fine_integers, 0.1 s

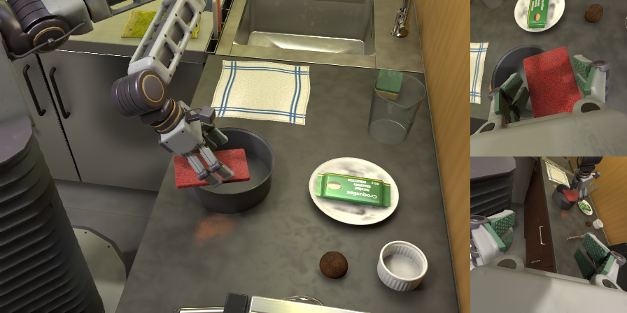R 462 -66 282, -25 80 -55, 87 43 24, 112. L 435 436 149, 28 51 -81, 89 -46 1, 89. Camera 1047 56 894, -58 40 -71, 58 82 -1
46198,-6640,28215,-10845,-20210,-8688,11192,43513,43643,14884,-23292,-14225,-7608,8945

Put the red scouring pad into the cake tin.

46197,-6637,28216,-10838,-20221,-8694,11194,42723,45136,14641,-22921,-14505,-7513,8900
